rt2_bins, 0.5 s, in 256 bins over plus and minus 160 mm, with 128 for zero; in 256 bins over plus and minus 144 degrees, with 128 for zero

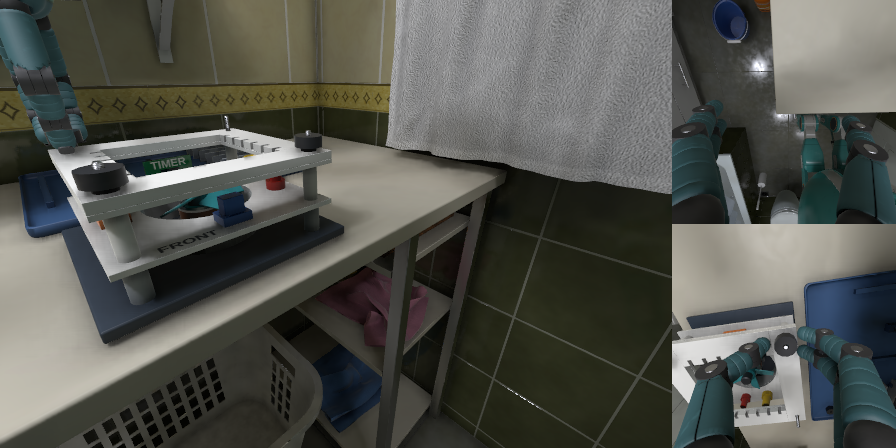R 542 -52 853, 2 -1 -100, 100 -1 2, 29, tips 0 -24 146, 12 23 147, -12 22 147. L 382 269 903, 0 0 -100, 0 -100 0, 126, tips 0 75 145, 12 -74 147, -12 -74 147. Base. Head -40 26. Camera 160 -59 897, 69 -58 -44, -64 -77 0

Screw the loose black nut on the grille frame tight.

0 129 127 128 128 129 184 196 128 128 128 128 128 128 128 128 128 128 128 128 128 128 128 0 128 128 128 128 128 128 128 128 128 128 128 128 128 128
